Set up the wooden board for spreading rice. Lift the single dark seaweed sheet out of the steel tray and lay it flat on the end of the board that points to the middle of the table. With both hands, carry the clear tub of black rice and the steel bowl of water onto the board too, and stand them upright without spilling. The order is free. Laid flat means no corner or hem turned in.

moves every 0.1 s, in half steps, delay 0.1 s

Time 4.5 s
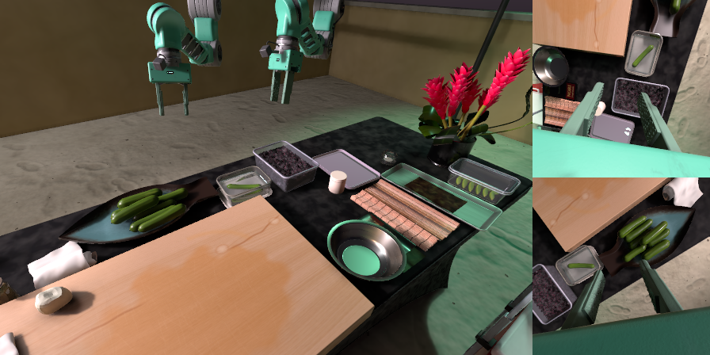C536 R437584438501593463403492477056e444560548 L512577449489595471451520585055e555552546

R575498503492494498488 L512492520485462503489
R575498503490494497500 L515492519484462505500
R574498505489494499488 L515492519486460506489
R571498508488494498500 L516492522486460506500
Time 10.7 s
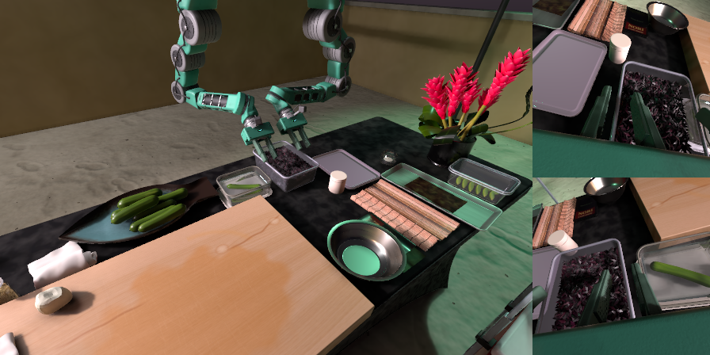C536 R509636456543560433416500446033e410603562 L542636478543560433416500446032e590601578

R497536501 L497536501
R497524501 L497524501
hold
R499504502
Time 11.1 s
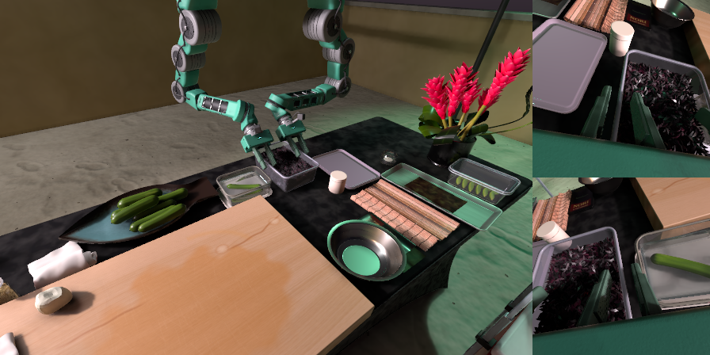C536 R508643456543561433416501446033e411603562 L542643478543560432416500446032e590602577

R500502500
R500502500500502500467 L500500500500498500468
hold
hold
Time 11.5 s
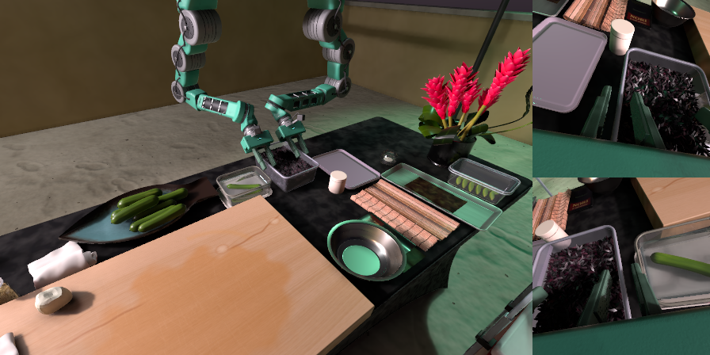C536 R508643456543561433416501446033e410603562 L541643478543560433416500446032e590602577

hold
hold
hold
hold
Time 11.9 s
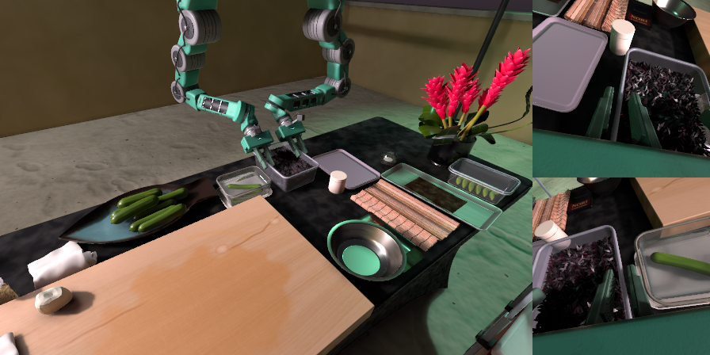C536 R508643456543561433415501447021e410603562 L541643478544560433416500446025e590602577

hold
hold
hold
hold
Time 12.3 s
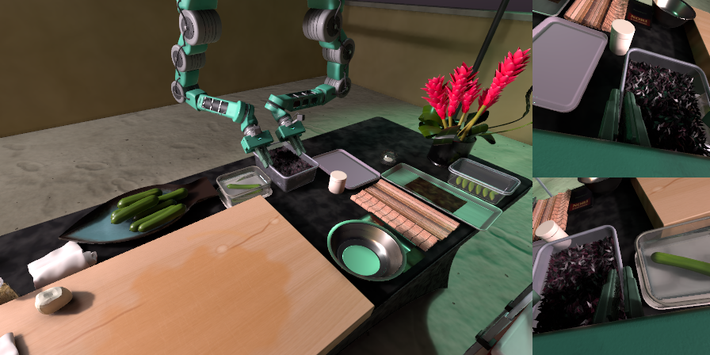C536 R508643457543561433416501446009e410603562 L542643478543560433416500446009e590602577

hold
R498494499 L500494500
R498484499 L500486500
R498466499 L500468500
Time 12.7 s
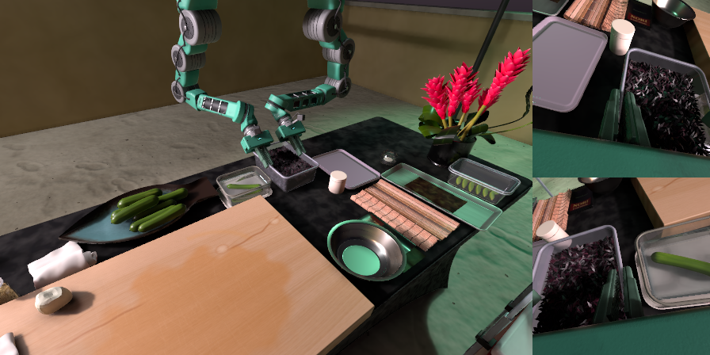C536 R508643457544561433416502446009e410603562 L541643478543560433416499446009e590602577

R499448497 L501450498
R500432496 L502432496
R499422497497500501500 L501422498
R499424497 L500426500
